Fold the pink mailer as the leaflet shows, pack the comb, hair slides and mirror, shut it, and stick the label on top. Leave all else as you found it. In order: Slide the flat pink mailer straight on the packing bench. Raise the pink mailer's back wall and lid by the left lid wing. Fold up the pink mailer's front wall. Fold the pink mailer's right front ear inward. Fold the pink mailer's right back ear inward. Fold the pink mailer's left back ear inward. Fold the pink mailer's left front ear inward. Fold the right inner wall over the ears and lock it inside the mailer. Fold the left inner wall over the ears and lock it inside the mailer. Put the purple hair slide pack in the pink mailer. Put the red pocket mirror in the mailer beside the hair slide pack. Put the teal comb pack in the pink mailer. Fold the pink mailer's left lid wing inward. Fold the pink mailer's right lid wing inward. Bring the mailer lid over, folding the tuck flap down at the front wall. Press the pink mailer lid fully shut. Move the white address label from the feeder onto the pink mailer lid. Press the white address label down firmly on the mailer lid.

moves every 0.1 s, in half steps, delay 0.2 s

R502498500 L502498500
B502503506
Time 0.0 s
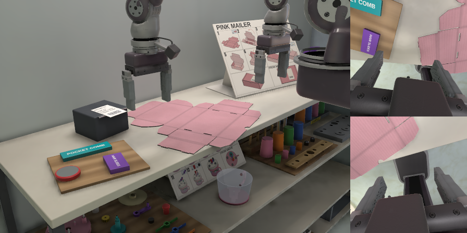C521 R570569499500600500581500559094e603451486 L482570452500600500580500559094e520457435

B506512519
R500500498 L500498498 B509520533
B510522537
B508516527
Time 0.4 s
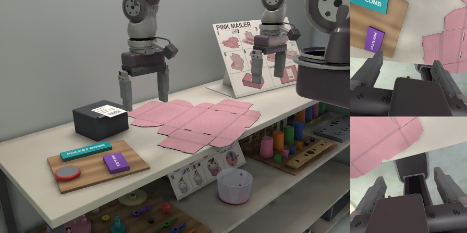C521 R565569498500600500579501561094e599451485 L479570448500600499578500562094e518457433

hold
hold
hold
hold
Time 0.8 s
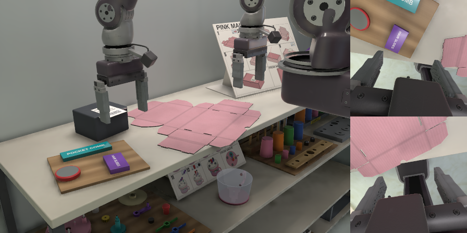C521 R552569491501600500575499566094e588451482 L469571436501600500574499567094e511457423

hold
hold
hold
hold
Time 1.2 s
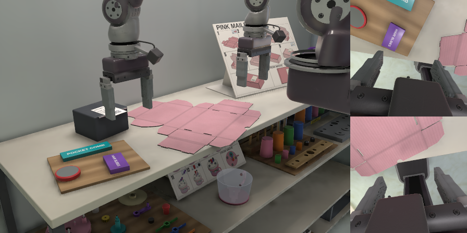C521 R554569492500600500575500566094e588451482 L471570437501600500574500567094e511457423

hold
hold
R503508527500470500472 L500508539500496502460
R501520555500438500500 L497520577501490504460
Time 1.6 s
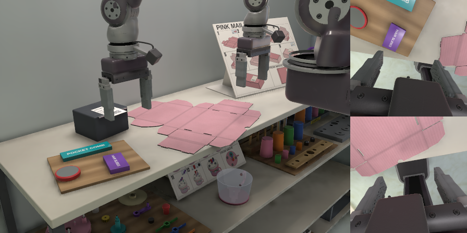C521 R554569492500600500575500566094e588451482 L471570437500600500574500567094e511457423

R502526572500426500500 L497524597501488504460
R504524572500424500500 L498522600501488504460
R504522570500424500500 L501520596503488507466
R505522566502424500500 L500520594503488507500
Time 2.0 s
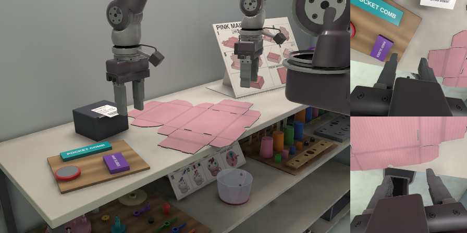C521 R554573504500600499542500591066e587454488 L470574452499600500570501572027e510461431

R505522566502424502500 L498522593503490507500
R505522568502424502500 L497524595503490505500
R502522570502424500500 L499522598503488505500
R502524572502424500500 L499522598503488505500
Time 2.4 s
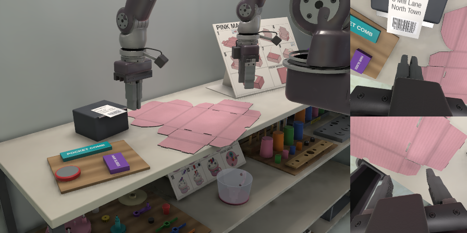C521 R555578518500600499488501599066e585460498 L470579472494600500564504577006e511469443

R504524570502424500500 L499522596503488507500
R505524566502426500500 L498524589503490507500
R503528558502434500500 L500530573503492505500
R501538547502446500500 L500540551502494502500
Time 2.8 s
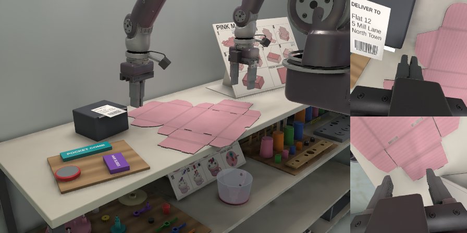C521 R555584532500600499438501578066e585466507 L469585492491600500556505582006e512480454

R500552529502468500500 L500548529502496502500
R502558513502486500500 L500552510
R502540502 L500534500
hold
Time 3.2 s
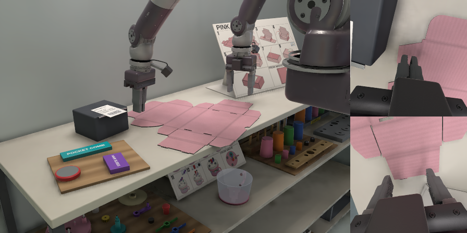C521 R555593541501600499416501554066e584475514 L469594502490599500553506585006e513492461

hold
hold
hold
hold
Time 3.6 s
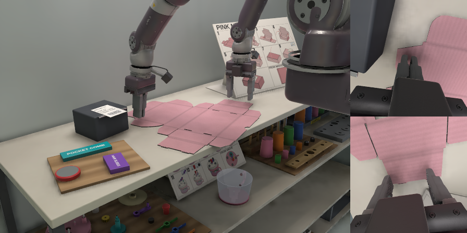C521 R556597541500600500416500553066e583480515 L469597501489599500553505585006e512496461

hold
R502496498
hold
hold
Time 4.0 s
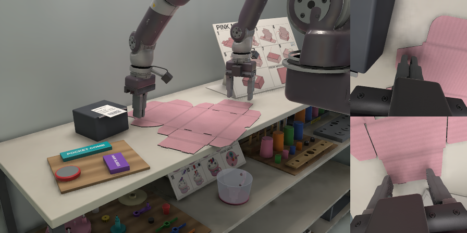C521 R555597541500600500416500554066e583480515 L469597501489599501553505585006e512496461

hold
R502516500498498502500 L500512498
R502530500 L498528498
R502532498500498500500 L498532498
R502524498 L500522500
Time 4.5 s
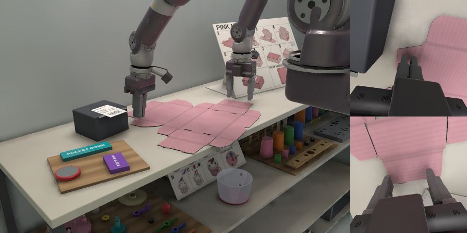C521 R556597541500600500415500553066e583480516 L468598501489599501553505585006e512497461

R511512494500504500500 L505512507502504502500
R520508490500510500500 L511512518502510502500
R533508488500514500500 L518512532502514502500
R544508486498518500500 L526512542503518505500
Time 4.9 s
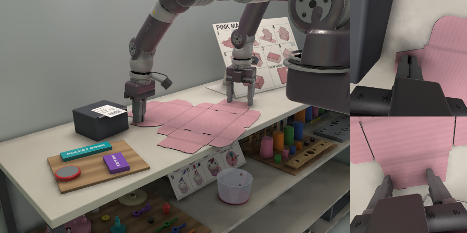C521 R556602541500600500415500553066e582484517 L468601502489599501554505584005e512501462

R552508484500520500500 L534512546503520505500
R558508483500520500500 L540512547503520505500
R558508483500520502500 L544512547504520503500
R556510485500518500500 L544512546504518503500
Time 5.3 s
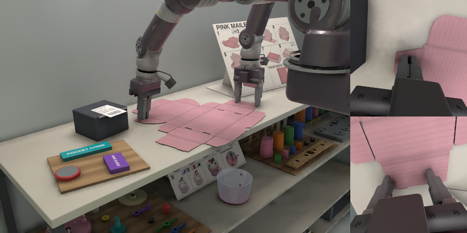C521 R564602539500600500422500563066e585481517 L472601510486599505563505577005e515502465

R548510485500514500500 L542512537502516502500
R539510487500512500500 L535510529502512502500
R526514491 L525498517500508500500
R513518496 L508486500
